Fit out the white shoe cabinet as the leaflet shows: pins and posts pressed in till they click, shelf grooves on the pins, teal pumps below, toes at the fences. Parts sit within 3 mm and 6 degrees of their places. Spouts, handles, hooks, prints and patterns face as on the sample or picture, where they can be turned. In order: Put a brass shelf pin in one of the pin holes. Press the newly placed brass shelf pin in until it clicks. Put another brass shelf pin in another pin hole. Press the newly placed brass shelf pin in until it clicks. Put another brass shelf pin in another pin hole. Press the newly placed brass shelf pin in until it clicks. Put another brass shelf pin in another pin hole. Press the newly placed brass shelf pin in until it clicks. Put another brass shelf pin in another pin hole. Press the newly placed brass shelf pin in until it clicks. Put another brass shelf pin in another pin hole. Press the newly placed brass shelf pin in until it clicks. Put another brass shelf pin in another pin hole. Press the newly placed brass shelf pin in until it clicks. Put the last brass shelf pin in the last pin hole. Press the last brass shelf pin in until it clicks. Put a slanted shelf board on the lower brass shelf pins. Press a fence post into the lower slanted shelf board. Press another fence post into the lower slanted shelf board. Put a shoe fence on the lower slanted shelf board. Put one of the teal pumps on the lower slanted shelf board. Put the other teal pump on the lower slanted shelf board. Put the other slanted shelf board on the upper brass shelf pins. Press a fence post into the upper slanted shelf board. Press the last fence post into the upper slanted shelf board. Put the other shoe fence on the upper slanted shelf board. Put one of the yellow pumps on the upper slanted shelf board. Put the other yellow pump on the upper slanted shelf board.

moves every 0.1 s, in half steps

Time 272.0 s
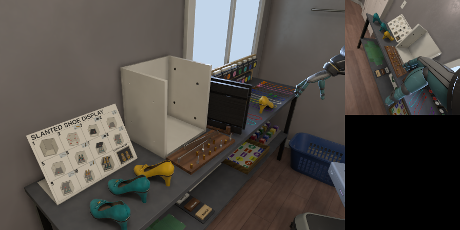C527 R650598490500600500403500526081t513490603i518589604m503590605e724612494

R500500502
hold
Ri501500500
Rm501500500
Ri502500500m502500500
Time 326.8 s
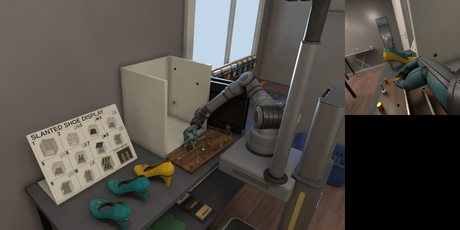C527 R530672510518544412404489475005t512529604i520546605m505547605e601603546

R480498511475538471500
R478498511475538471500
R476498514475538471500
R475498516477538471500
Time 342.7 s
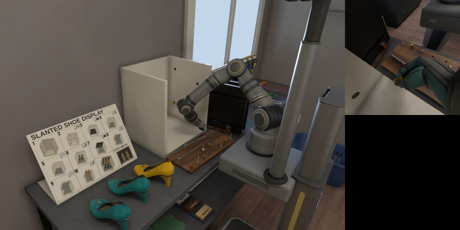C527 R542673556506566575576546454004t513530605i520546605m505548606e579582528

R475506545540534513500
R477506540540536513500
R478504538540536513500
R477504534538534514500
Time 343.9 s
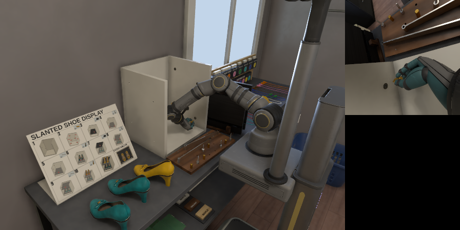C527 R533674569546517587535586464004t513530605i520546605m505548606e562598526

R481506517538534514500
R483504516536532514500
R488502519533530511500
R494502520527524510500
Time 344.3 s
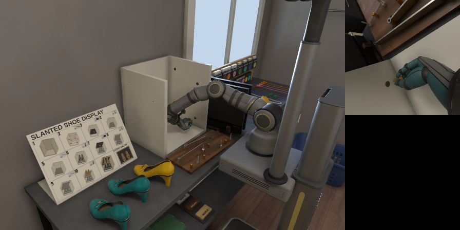C527 R531674572560505580524594476004t513530605i520546605m505548606e558605524

R501502522522518507500
R508502525515512505500
R514500524509508504500
R515500521
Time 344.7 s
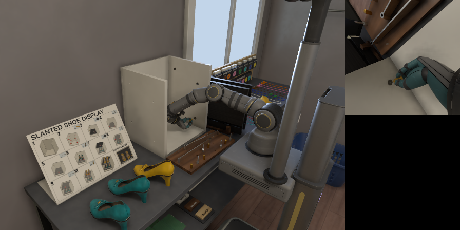C527 R532674575566500575520597483004t513530605i520546605m505548606e557609524

hold
hold
R503498503
hold
hold
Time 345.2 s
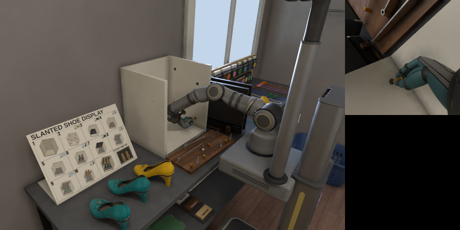C527 R533674576566500575519597483004t513530605i520546605m505548606e557609525

hold
R507500503498496500500t499512496m500492496
R511500504498492500500t499514495i499495498m499491495
R512502507498492500500
R510502508
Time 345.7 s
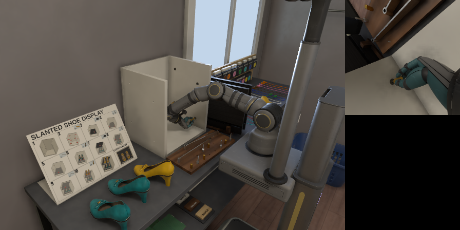C527 R534674577564501577520597483003t512531604i520545605m505547606e558607525

R509504510
R509504510
R513502513
R516500517
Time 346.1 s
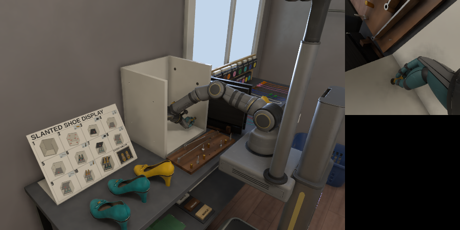C527 R535675578563501578520597483002t512531604i520544605m504548606e559607526

R516498515
hold
hold
R509498510
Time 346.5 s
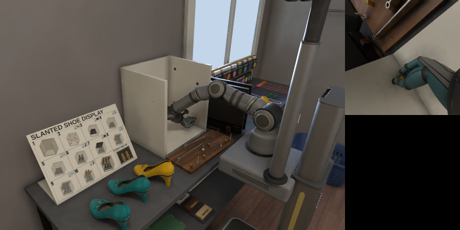C527 R536675579563501578520597483002t512532604i520544604m504548605e560606526

hold
hold
R509498510t499514495m500489495
R509498512t499515494
R511498514
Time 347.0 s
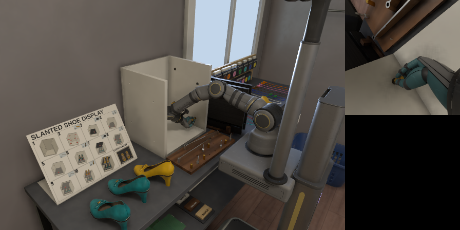C527 R536675579563501578520597483001t512532604i520544604m504548605e560606527

R514498515m501488494
hold
Ri498496499m500489495
hold
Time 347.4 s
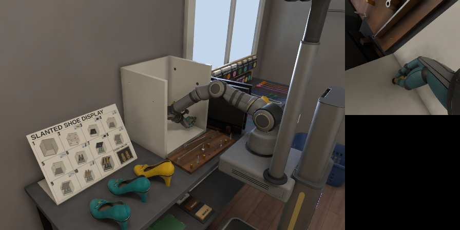C527 R536675579563501578519597483001t511533604i520544604m506550606e560606527

hold
R506498507t500507498i500498499m500494498
R500500502t501500500i501500500m501500500
R498500500t501499500i501501500m501501500
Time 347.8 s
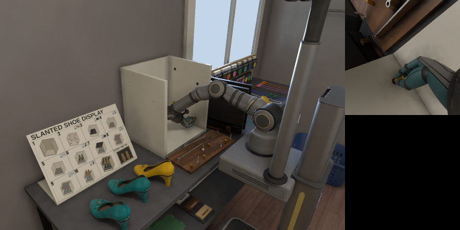C527 R536675579563501578520597483003t511532604i520544605m506551607e560606527

R497500497t501498500i500502500
R489500488t500498500i500503500m501501499
R483500479t500497500i500504500m501502499
R476496477t501492500i500511500m500506498
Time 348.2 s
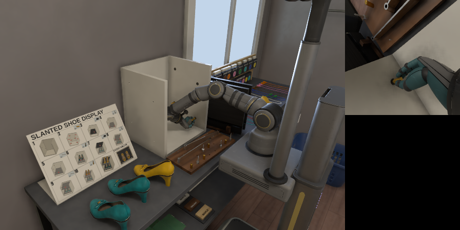C527 R535675578563501577520597483009t511529604i520547604m507553606e559607526

R477492481
R478484495i500507501m499503500
R481480506i500503501
R488482511
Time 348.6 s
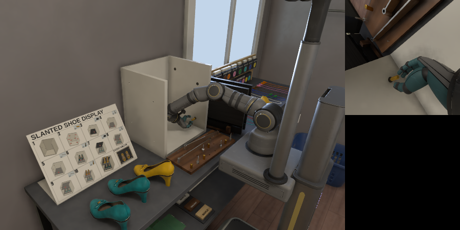C527 R531673576563501577519597483022t512523604i520556605m506558605e557608524

R497486513m500499500
R503492512t500499501
R507496513
R509498512
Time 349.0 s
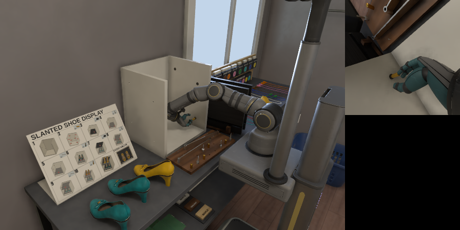C527 R531672578563501578520597483022t512522605i520556605m506557605e557608524

R511498514
R516496517
R519496520i500501500
R520496522
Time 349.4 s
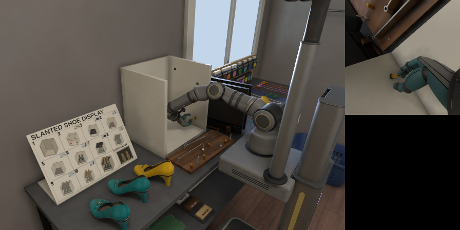C527 R531672578563502578519597482020t512522605i519552603m506557605e558607525

R520496522i500504502
R519498520i501508503
Ri501512504
Ri502516505
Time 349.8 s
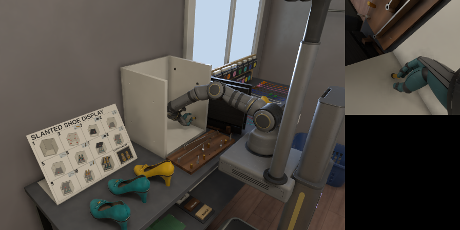C527 R532671579563501578519597483017t512522605i518546602m506557605e559607525

Ri502519506
Ri503521506
Ri503524506
R514502515i504526505
R511502514i504528505
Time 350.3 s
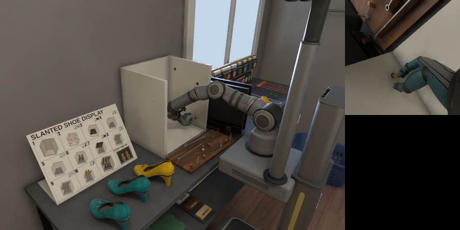C527 R532671579563501578519597483018t512522605i519546603m506557605e558607525

R508502508500500500500i504530504
R505502505i504532503
R505502503i505532502
R502500501
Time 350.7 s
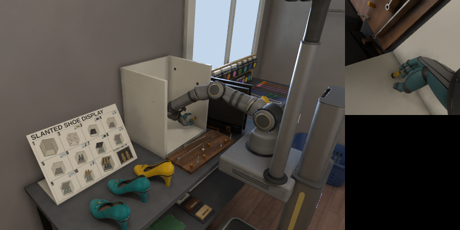C527 R533671580563502577519597482033t512522605i523577606m506557605e558607525

R489498488i500496500
R483498479i497482500
R483500481i497480499
R489500486i498487499
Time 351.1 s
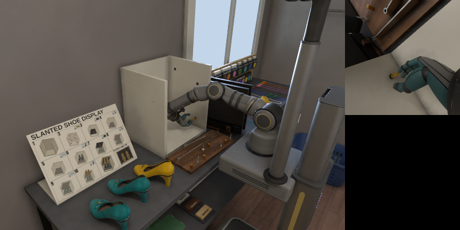C527 R530671577563501578519597483025t512522605i521560606m506557605e557607524

Ri499494499
hold
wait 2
R503500503
R506502509
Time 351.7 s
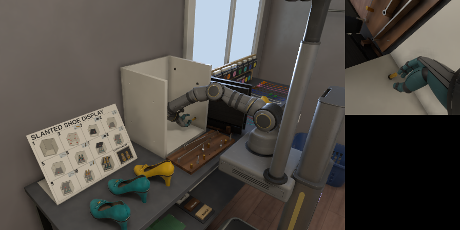C527 R529671576563501578519597483023t512522605i520557605m506557605e557608524

R509502512
R511502514
R511500514
R511500512
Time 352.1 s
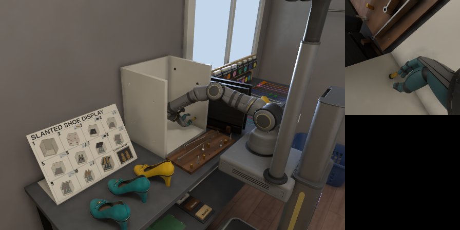C527 R531672578563501578519597483023t512522605i520557605m506557605e557608524

R511498512
R511498510
R511498514
R514498517
